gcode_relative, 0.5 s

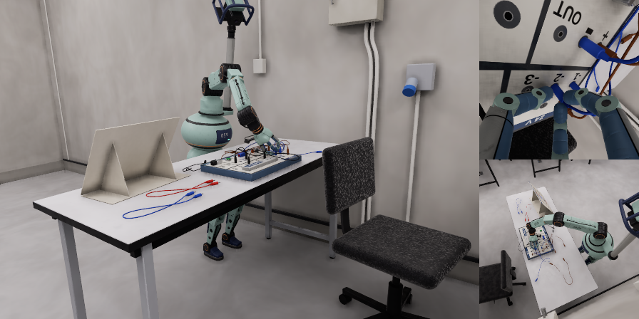R 561 -197 815, 15 65 -75, 8 75 66, 13, tips 0 -17 147, 10 9 145, -10 8 145. Base. Camera 1503 -1619 1174, -62 75 -23, 78 63 -3

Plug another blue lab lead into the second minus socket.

G91 G1 X0.1 Y-1.4 Z13.7 A0.0 B0.0 C0.0 S18.7
M100 (index) -0.8 -0.4 0.6
M100 (middle) 0.6 -0.6 -0.6
